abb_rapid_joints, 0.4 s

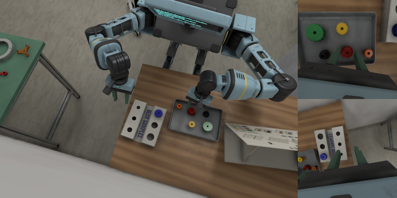R joints 145 31 -72 84 -94 104 47, 630 -183 969, 34 3 -94, 9 -100 0, 42. L joints 144 41 -89 121 -94 86 70, 517 139 826, 34 -6 -94, -18 -98 0, 43. Torso joints 196. Base. Camera 887 71 1792, -34 -16 -93, -34 94 -3
T_ROB_R: MoveAbsJ [144.9,31.4,-71.7,83.8,-94.4,104.2,46.7], vmax, fine, tool0;
T_ROB_R: g_MoveTo 42.4;
T_ROB_L: MoveAbsJ [143.9,41.1,-89.4,120.9,-94.5,86.1,70.0], vmax, fine, tool0;
T_ROB_L: g_MoveTo 42.8;
Set_torso [195.7];
Set_base [0.0,0.0,0.0];

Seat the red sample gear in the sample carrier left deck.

T_ROB_L: MoveAbsJ [142.7,41.3,-90.0,121.7,-96.1,85.4,70.6], vmax, fine, tool0;
Set_base [0.0,0.1,0.0];
